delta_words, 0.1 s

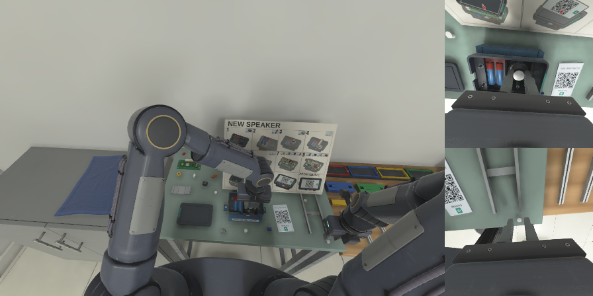R 370 654 192, 0 100 0, 100 0 -7, 23. L 107 656 306, 0 100 0, 100 0 -7, 23. Base. Camera 695, 0 73 68, 100 0 0

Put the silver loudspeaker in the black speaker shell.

R right 0 L down 1 tipaway 0 open 15 B500500500
